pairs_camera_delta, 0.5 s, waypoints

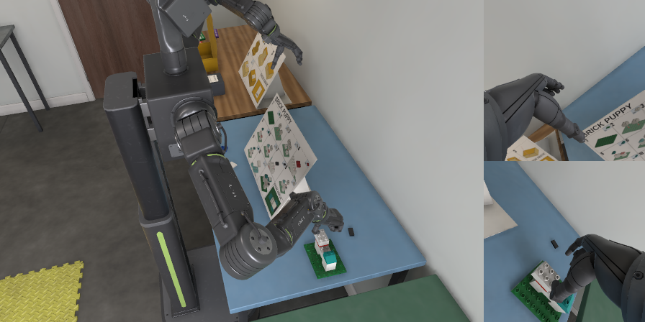R 267 215 1122, 4 75 66, 92 -29 27, 36, tips 13 6 96, 13 74 99, 5 36 62, -8 34 55, -18 33 50. L 157 -340 1260, 6 75 66, -97 20 -14, 81, tips 13 10 103, 18 -89 104, 3 -90 105, -11 -90 102, -24 -88 86. Base. Camera 1020, -6 -75 -66

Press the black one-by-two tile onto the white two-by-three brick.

R: position x=+73 y=-15 z=+45 rotation rx=-2.1 ry=-33.3 rz=-29.9 grip=-6 thumb thumb_x=+0 thumb_y=+5 thumb_z=-5 index index_x=+0 index_y=-7 index_z=-7 middle middle_x=+0 middle_y=+1 middle_z=+0 ring ring_x=-1 ring_y=+0 ring_z=+0 little little_x=+0 little_y=+0 little_z=-1 | L: position x=+0 y=+0 z=+0 rotation rx=-0.1 ry=+0.0 rz=+0.0 | base forward=+0 left=+0 turn_left=+0.0
